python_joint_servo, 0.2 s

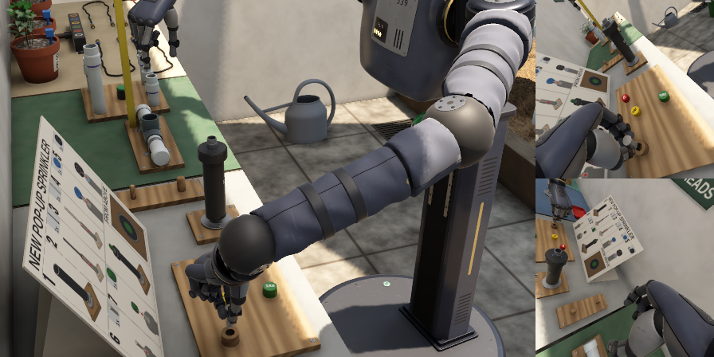R joints 116 60 -109 114 88 -55 26, 526 -207 1056, 0 0 -100, 87 50 0, 40, tips 15 9 125, 15 84 125, 7 44 74, -10 40 66, -21 39 59. L joints 81 43 -101 48 136 -72 -95, 608 327 855, 0 0 -100, -5 100 0, 2, tips 15 -35 125, 24 -56 126, 6 -48 125, -10 -40 62, -21 -39 56. Torso joints 679. Base. Camera 880 1049 1546, -36 -78 -52, -90 43 -1
right.servo_j([2.024, 1.055, -1.897, 1.987, 1.533, -0.953, 0.461])
right.gripper.move(0.040)
right.move_thumb(0.015, 0.009, 0.125)
right.move_index(0.015, 0.084, 0.125)
right.move_middle(0.007, 0.044, 0.074)
right.move_ring(-0.010, 0.040, 0.066)
right.move_little(-0.021, 0.039, 0.059)
left.servo_j([1.421, 0.756, -1.770, 0.845, 2.373, -1.258, -1.655])
left.gripper.move(0.002)
left.move_thumb(0.015, -0.035, 0.125)
left.move_index(0.024, -0.056, 0.126)
left.move_middle(0.006, -0.048, 0.125)
left.move_ring(-0.010, -0.040, 0.062)
left.move_little(-0.021, -0.039, 0.056)
torso.move(0.679)
base.move(0.000, 0.000, 0.000)

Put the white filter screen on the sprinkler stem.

right.servo_j([2.025, 1.056, -1.896, 1.990, 1.532, -0.954, 0.462])
right.move_index(0.015, 0.085, 0.125)
left.servo_j([1.529, 0.827, -1.836, 1.034, 2.375, -1.173, -1.494])
left.gripper.move(0.000)
left.move_thumb(0.016, -0.038, 0.124)
left.move_index(0.023, -0.053, 0.125)
left.move_middle(0.006, -0.047, 0.125)
left.move_little(-0.021, -0.040, 0.055)
